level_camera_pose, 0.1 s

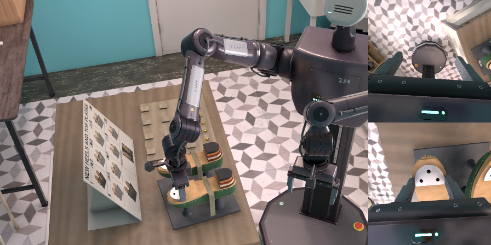R -117 1275 1061, 0 100 0, -27 0 96, 61. L 276 1133 905, 0 100 0, -90 0 43, 110. Base. Camera 2241, -5 67 74, 100 8 0
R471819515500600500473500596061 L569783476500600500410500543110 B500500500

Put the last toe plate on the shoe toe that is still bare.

R471819515500600500473500596072
